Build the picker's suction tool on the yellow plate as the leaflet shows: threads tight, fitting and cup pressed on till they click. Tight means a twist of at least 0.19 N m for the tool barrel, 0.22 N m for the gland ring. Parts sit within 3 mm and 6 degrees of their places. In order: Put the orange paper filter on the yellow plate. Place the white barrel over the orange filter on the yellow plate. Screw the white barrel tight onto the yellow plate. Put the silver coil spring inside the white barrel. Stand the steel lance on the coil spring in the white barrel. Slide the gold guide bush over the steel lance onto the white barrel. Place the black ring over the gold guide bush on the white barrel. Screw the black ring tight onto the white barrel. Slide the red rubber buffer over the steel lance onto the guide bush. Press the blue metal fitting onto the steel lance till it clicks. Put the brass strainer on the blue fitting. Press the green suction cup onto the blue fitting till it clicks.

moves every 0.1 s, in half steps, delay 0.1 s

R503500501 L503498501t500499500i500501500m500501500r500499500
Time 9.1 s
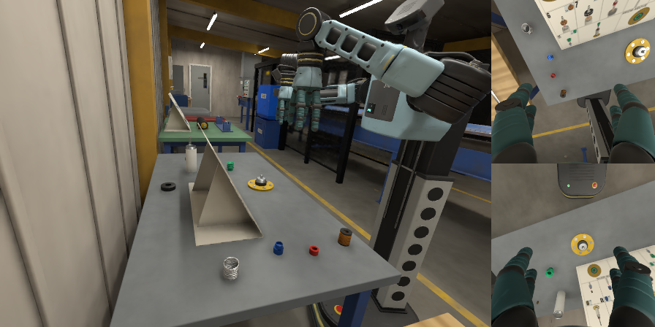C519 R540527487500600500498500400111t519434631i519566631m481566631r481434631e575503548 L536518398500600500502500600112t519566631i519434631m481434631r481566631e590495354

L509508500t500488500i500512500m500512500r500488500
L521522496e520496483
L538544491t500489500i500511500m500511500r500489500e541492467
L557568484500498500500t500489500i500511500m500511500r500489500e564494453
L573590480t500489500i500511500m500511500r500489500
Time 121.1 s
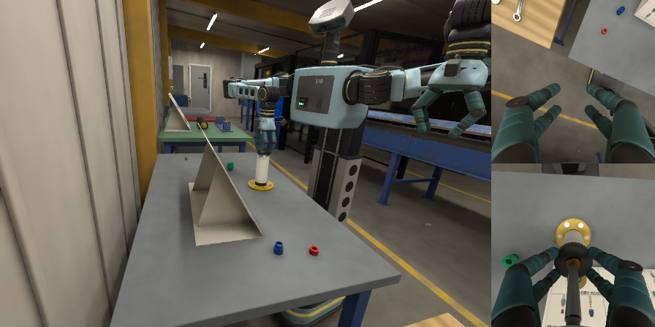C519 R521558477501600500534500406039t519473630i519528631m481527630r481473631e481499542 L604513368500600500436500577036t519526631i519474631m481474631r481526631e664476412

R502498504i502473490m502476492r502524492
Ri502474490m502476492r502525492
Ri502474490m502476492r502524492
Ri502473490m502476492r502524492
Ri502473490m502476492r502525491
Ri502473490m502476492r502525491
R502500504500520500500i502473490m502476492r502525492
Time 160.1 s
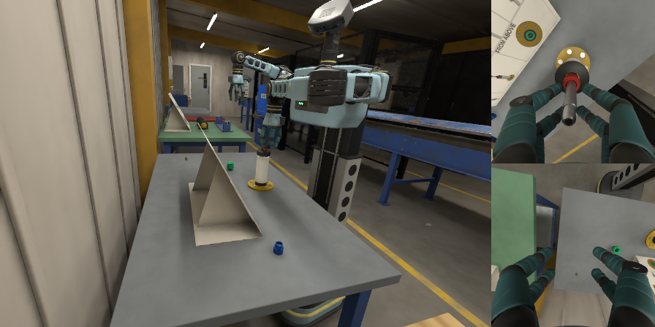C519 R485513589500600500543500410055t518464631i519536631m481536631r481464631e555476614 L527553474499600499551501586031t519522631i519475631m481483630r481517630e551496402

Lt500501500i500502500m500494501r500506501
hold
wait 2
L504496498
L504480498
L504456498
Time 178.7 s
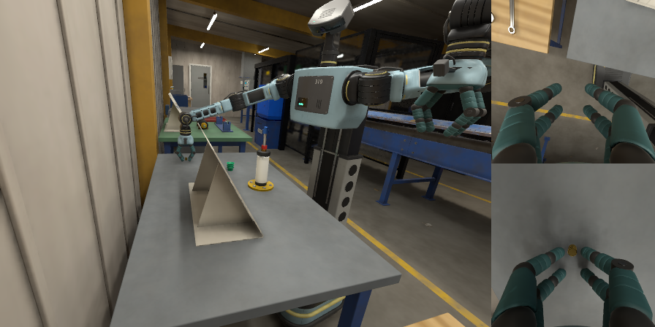C519 R420596547500600500598500522021t518481631i519519631m481519631r481481631e489516570 L604513369500600500452500588032t519524631i519476631m481476631r481524631e664477412

hold
hold
Rt500504500i500495500m500495500r500505500
hold
Rt500504500i500495500m500495500r500505500
Rt500504500i500495500m500494500r500505500
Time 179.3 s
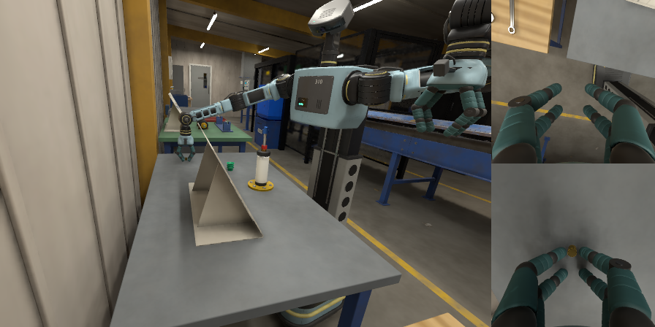C519 R420597548500600500598500522014t518484631i519515631m481515631r481485631e489517570 L604513369500600500452500588032t519524631i519476631m481476631r481524631e664477412

Rt500504500i500495500m500495500r500505500
Rt500504500i500495500m500495500r500505500
Rt500499500i500500499m500494500r500505500
Rt500499500i500500499m500495500r500505500
Rm500495500r500505500
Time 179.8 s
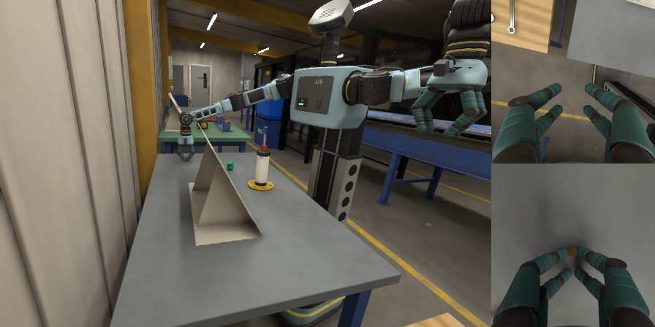C519 R420596548500600500598500522011t518485631i519513631m481508631r481492631e489516570 L604513369500600500452500588032t519524631i519476631m481476631r481524631e664477412

Rt500503499i500495499m500497499r500502499
Rt500507498i500490497m500493496r500506496
Rt500510497i500486495m500489494r500511494
Rt500509496i500486494m500489493
Ri500486494r500511495
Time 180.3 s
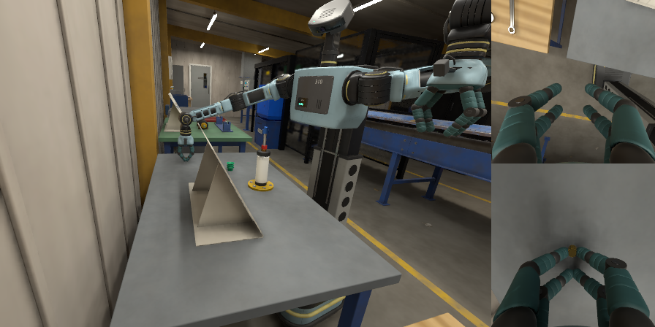C519 R420597548500600500598500522007t518487631i519511631m481505630r481494630e489516570 L604513369500600500452500588032t519524631i519476631m481476631r481524631e664477412

Rm500489495
Rt500508497
hold
hold
R503478501
R505454497500496500500
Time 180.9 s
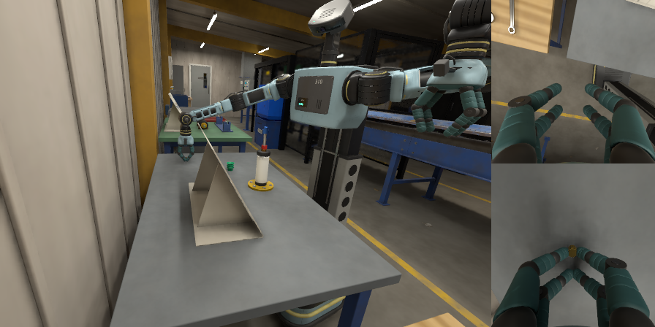C519 R420596548500600500598500522007t518487630i519511631m481505630r481494630e489516570 L604513369500600500452500588032t519524631i519476631m481476631r481524631e664477412

R520422487500484500500
R542400476500468500500
R570392457500456500500
R597396443499448498500
R615404431499444498500
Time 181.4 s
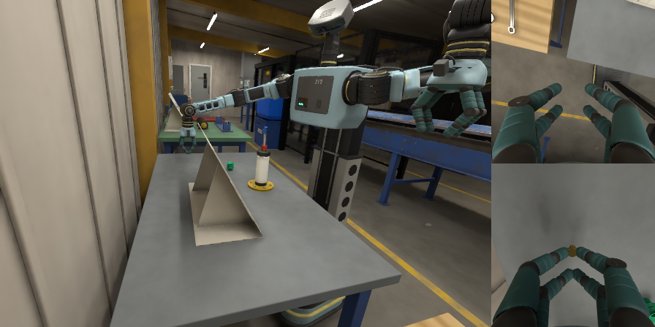C519 R427580543499600500592501538007t518487630i519511631m481505630r481494630e492509582 L604513369500600500452500588032t519524631i519476631m481476631r481524631e664477412

R623410424501442497500
R628414422501440497500
R630416421501440497500
R632418420501440497500
R630420421500440496500
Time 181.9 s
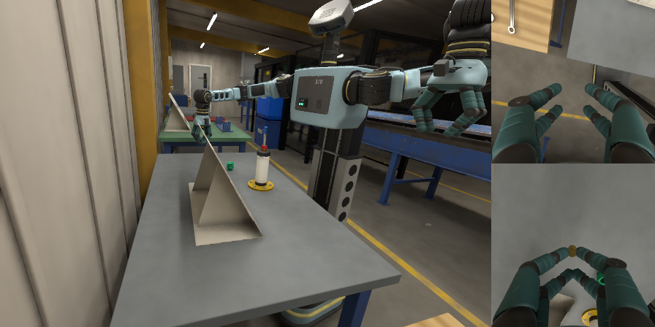C519 R450563527498600501571501571007t518487630i519511631m481505630r481494630e496503589 L604513369500600500452500588032t519524631i519476631m481476631r481524631e664477412

R631420418500440496500
R629422419500440496500e476490467
R630422421501440497500
R630422421501440497500
R632422420501440497500
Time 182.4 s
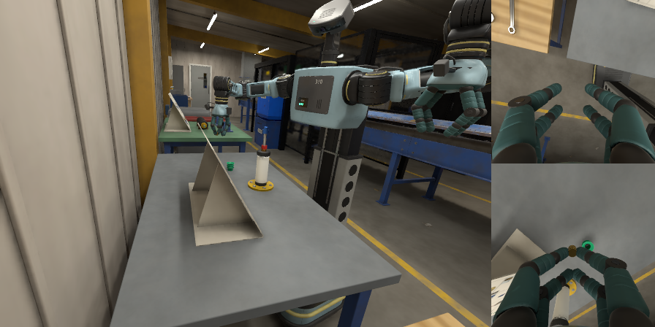C519 R476547511499600501537500593007t518487630i519511631m481505630r481494630e491502583 L604513369500600500452500588032t519524631i519476631m481476631r481524631e664477412

R632422420501440497500e453482410
R632422420501440497500e453452393
R632422420501440497500e456424385
R634424419501442497500i500485494e467414375
R635430421501442497500e480410366
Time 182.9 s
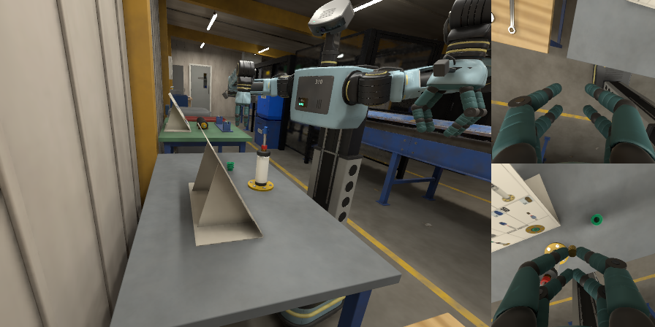C519 R501532494499600501498499600007t518487630i519511631m481505630r481494630e482493563 L604513369500600500452500588032t519524631i519476631m481476631r481524631e664477412

R633444422501444497500e492426360
R624460426501446497500e503446363
R594494446501454497500e508476394
R558522468501464497500
R529530487499478498500
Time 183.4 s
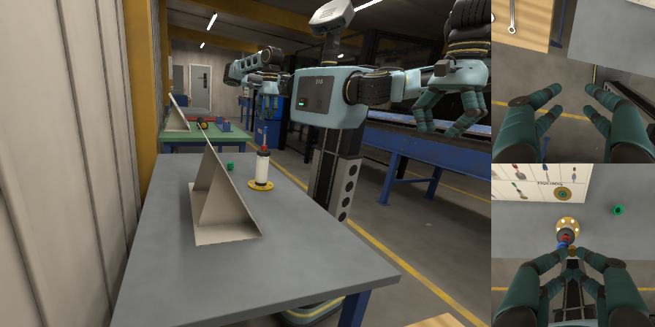C519 R524524480499600502463497593007t518487631i519511631m481505630r481494630e482483540 L604513368500600500452500588032t519524631i519476631m481476631r481524631e664477412

hold
hold
hold
hold
hold
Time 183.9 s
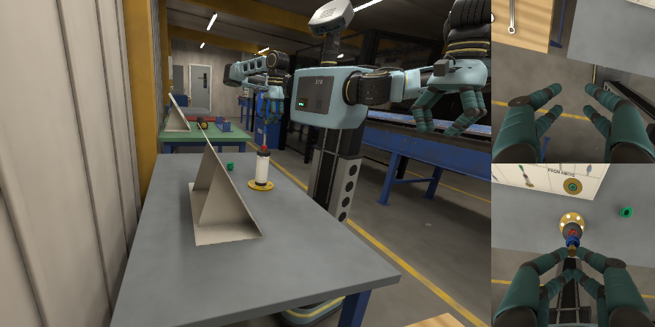C519 R526528478499600502456498590007t518487631i519511631m481505630r481494630e482485538 L604513369500600500452500588032t519524631i519476631m481476631r481524631e664478412

hold
hold
R498500505
hold
Rt500508498i500485493
hold
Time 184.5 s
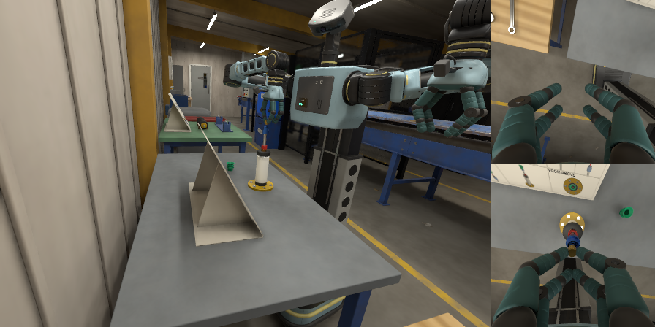C519 R526528478499600502456498590007t518487631i519511631m481505630r481494630e482485539 L604513369500600500452500588032t519524631i519476631m481476631r481524631e664478412

hold
R500502504
R498506505497500499500
R498510505
R497512504
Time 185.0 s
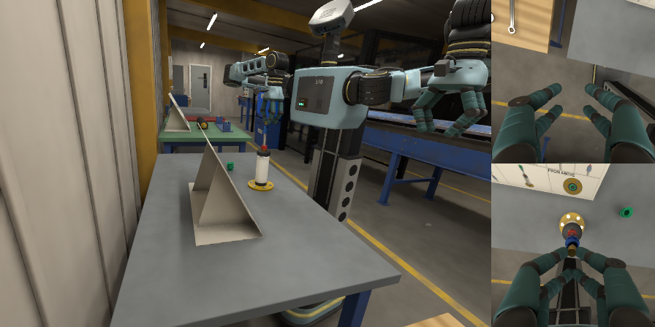C519 R525528479500600501456499590007t518487631i519510631m481505630r481494630e481485540 L604513369500600500452500588032t519524631i519476631m481476631r481524631e664478412

R499512503
R501512502
R501510502
hold
hold
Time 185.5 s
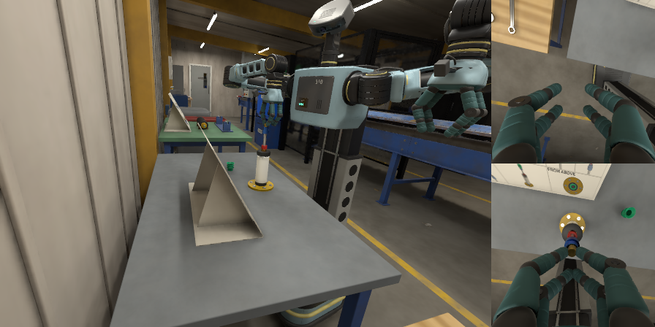C519 R525531479500600501456499590007t518487631i519510631m481505630r481494630e481486540 L604513369500600500452500588032t519524631i519476631m481476631r481524631e664478412

hold
hold
Rt500504499i500492497m500494498r500506498
R502500504t500501500i500501500m500499500r500499500
Rt500498500i500502500m500502500r500498500
Rt500496500i500504500m500504500r500496500
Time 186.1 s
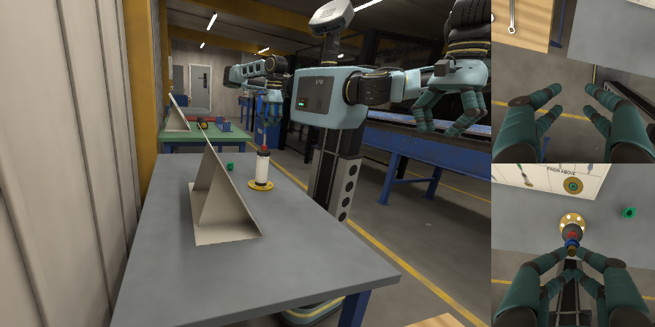C519 R525531479500600501456499590009t518486632i519512631m481506631r481493631e481487540 L604513369500600500452500588032t519524631i519476631m481476631r481524631e664478412

Rt500492500i500507500m500512500r500490500
Rt500493499
Rt500498499i500505500m500509500r500492500
Rm500505500
Rt500502500
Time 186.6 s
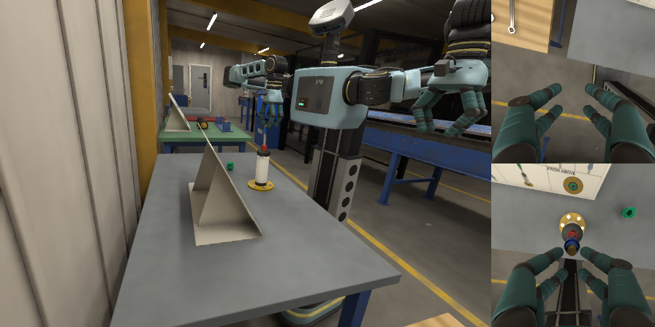C519 R525531479500600501456499590023t518479631i519519632m481517631r481483631e481487540 L604513369500600500452500588032t519524631i519476631m481476631r481524631e664478412

hold
hold
R500480504t500488500i500512499m500512500r500487500
R496462509500502500500i500512500
R478452532500512500500t500490500
R455458557500522500500i500505500r500495500
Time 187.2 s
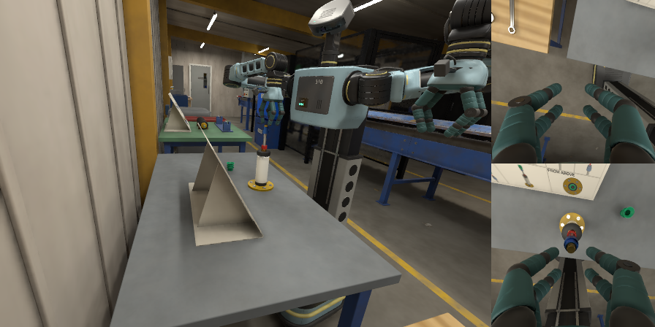C519 R524527480500600501458499591043t518470631i519529631m481529631r481471631e481485542 L604513369500600500452500588032t519524631i519476631m481476631r481524631e664478412

R435494583500532500500
R423534599500536500500m500501500
R419572601500538500500
R419594596501540502500
R424610587503540501500
